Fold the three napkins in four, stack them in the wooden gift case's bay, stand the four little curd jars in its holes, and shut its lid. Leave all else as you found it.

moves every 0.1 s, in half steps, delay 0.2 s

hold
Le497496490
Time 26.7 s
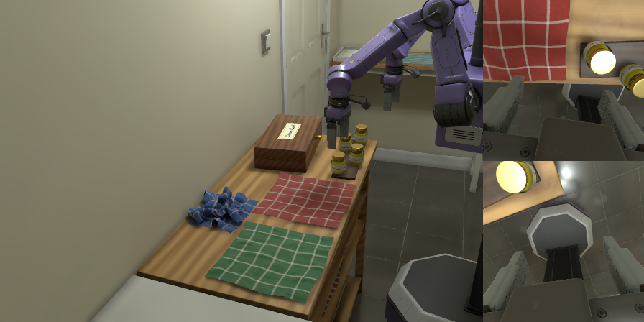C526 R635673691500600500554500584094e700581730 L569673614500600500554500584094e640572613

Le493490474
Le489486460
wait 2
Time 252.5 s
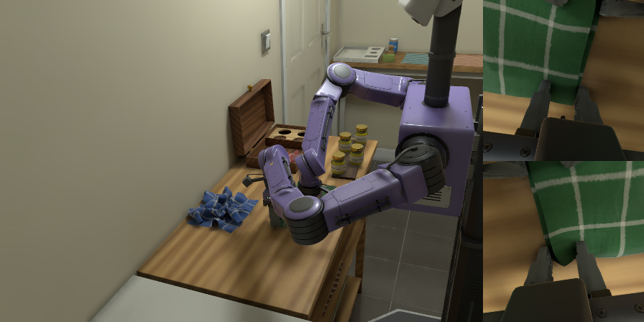C526 R537713548499600503540498591032e568619614 L514713559502600502459503409032e526656475

hold
hold
hold
hold
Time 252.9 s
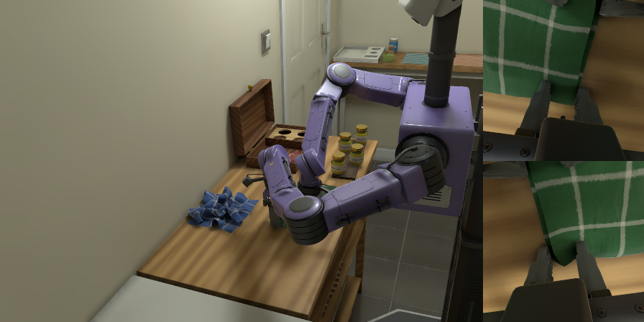C526 R537713548499600503540498591032e568619614 L514713559502600502459503409032e526656475

L500506500497500499500
hold
R500506500 L500508500
hold
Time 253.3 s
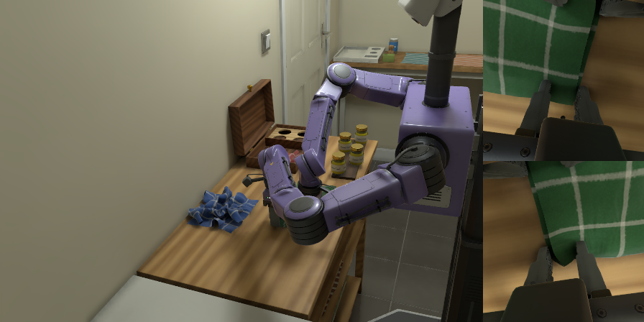C526 R537713548499600503540498591032e568619614 L514713558502600502459503409032e526656475

hold
hold
hold
L500506500
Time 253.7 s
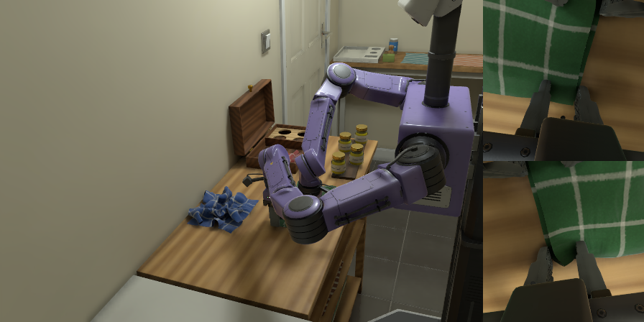C526 R537713548499600503540497591032e568619614 L514713559502600501459502409032e526655475

hold
hold
hold
hold
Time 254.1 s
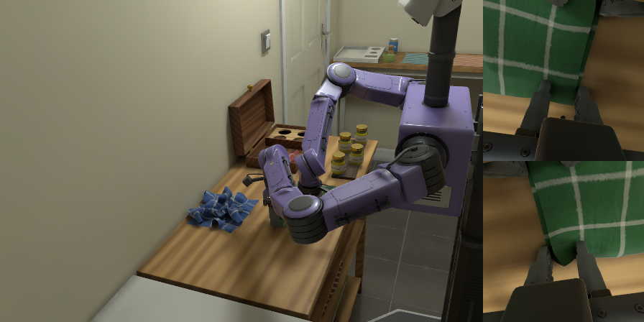C526 R537713548499600503540497591032e568619614 L514713559502600501459502409032e526655475

hold
hold
hold
hold
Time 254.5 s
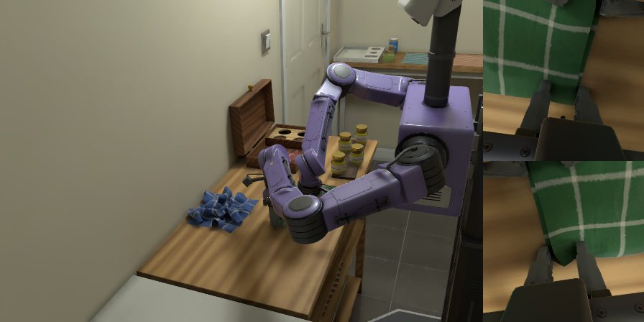C526 R537713548499600503540497591032e568619614 L514713559502600501459502409032e526655475

hold
hold
hold
hold
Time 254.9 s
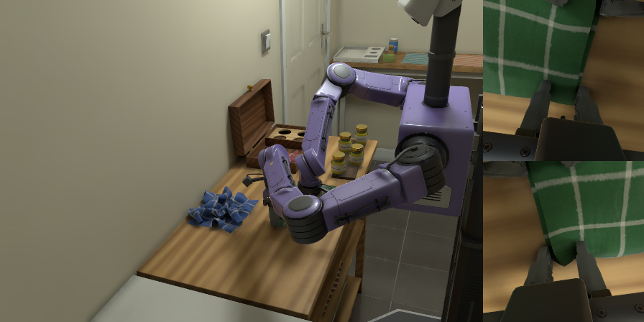C526 R537713548499600503540497591032e568619614 L514713559502600501459502409032e526655475

hold
hold
hold
hold
